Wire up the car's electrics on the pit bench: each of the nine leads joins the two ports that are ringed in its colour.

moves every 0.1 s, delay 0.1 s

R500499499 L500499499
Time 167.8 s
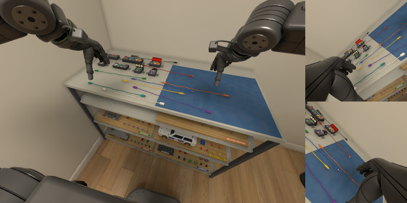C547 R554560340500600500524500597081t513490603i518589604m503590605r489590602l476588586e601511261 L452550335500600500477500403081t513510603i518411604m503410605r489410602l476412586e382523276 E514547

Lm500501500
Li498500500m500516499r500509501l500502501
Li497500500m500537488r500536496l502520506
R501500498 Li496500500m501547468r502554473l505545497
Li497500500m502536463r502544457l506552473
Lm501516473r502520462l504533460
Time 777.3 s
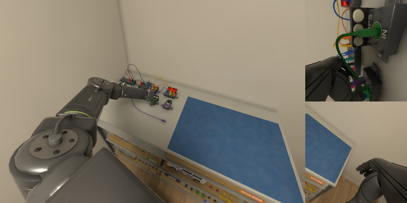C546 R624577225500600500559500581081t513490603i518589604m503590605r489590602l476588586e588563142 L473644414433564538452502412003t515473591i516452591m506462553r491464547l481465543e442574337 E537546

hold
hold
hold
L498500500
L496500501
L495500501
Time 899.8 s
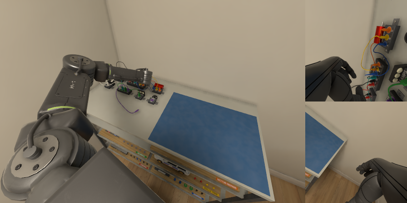C546 R624578226499600500559500581081t513490603i518589604m503590605r489590602l476588586e587564142 L474614413441570539452508412011t515478591i514444592m506464562r492467555l482467550e431553338 E537546

L495501501 B505473500
B502488500
hold
hold
hold
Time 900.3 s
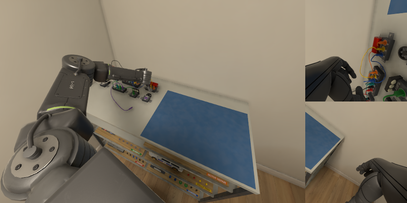C546 R624577226500600500559500581081t513490603i518589604m503590605r489590602l476588586e588563142 L474615413441571539452508412011t515478591i514444592m506464562r492467555l482467550e432553337 E537546

hold
hold
hold
hold
hold
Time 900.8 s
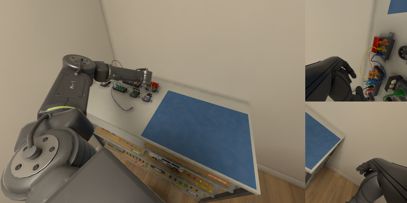C546 R624578226500600500559500581081t513490603i518589604m503590605r489590602l476588586e588564142 L474615413441570539452508412011t515478591i514444592m506464562r492467555l482467550e432553338 E537546

L496502494501495494500t500502500i500498500
L494504489501489488500t499506500i499494500
L493505484501485484500
L492505484501484483500
L492506483502484483500
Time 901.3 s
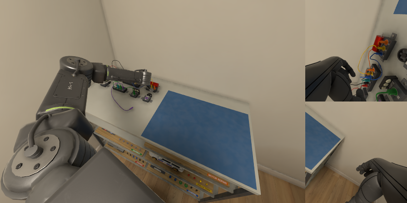C546 R624578225500600500559500581081t513490603i518589604m503590605r489590602l476588586e588564142 L473617409447579532467516407020t514483591i514438592m506464562r492467555l482467550e429554336 E537546

L491506483502484483500
L491506483502484482500
L491506483501484482500
L491506483501484482500
L491506483501484483500
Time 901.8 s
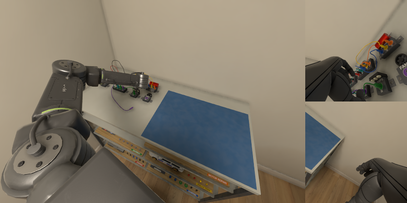C546 R624578226500600500559500581081t513490603i518589604m503590605r489590602l476588586e588564142 L470620402463590523495523403020t514483591i514438592m506464562r492467555l482467550e423556334 E537546

L491507483501483483500
L491508483501483483500
L491509483502484483500
L490510483502484483500
L491510483502484482500
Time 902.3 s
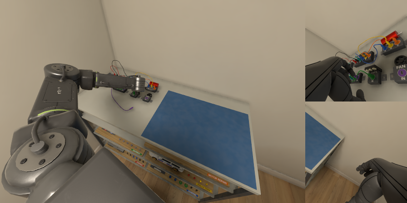C546 R624578226500600500559500581081t513490603i518589604m503590605r489590602l476588586e588564142 L467624394482597519524523406020t514483591i514438592m506464562r492467555l482467550e418557331 E537546

L490511482501484482500
L491511482501484483500
L490512482501484483500
L491512482501484483500
L491512482501484482500
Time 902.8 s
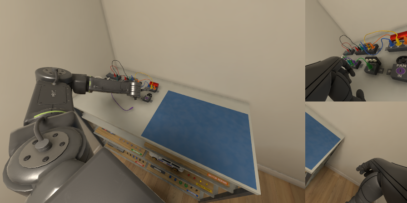C546 R624578226500600500559500581081t513490603i518589604m503590605r489590602l476588586e588563142 L464629387503598519551515415020t514483591i514438592m506464562r492467555l482467550e413558327 E537546

L491512482501484482500
L491513482501484483500
L492519484501486485500
L495526488501488488500e500503500
L497533493501492492500e507505505
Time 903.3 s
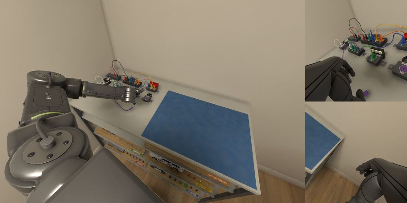C546 R624578226500600500559500581081t513490603i518589604m503590605r489590602l476588586e588563142 L461636381521595524570502429020t514483591i514438592m506464562r492467555l482467550e409560324 E537546

L500534498
L500524499
L500512499
L499503499
hold
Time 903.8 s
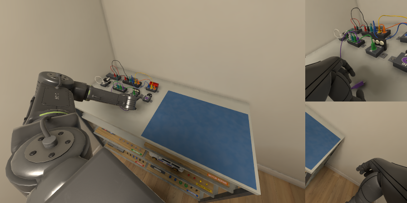C546 R624578226500600500559500581081t513490603i518589604m503590605r489590602l476588586e588564142 L461645380524594525573500431020t514483591i514438592m506464562r492467555l482467550e412562326 E537546

hold
hold
L494508502504501496500t501495500i501505500
L489517503508501492500
L485523503510501490500i501505500
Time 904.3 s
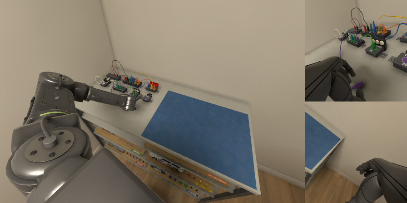C546 R624578226500600500559500581081t513490603i518589604m503590605r489590602l476588586e588563142 L460649381529591530572500431014t514479591i514442592m506464562r492467555l482467550e411563326 E537546

L487523502509501491500t500498500
L491520501506501494500
L496516500t499499499i500504498m500500499
L499510499t500501500i499500500m499500500
Lt500498499i500504499
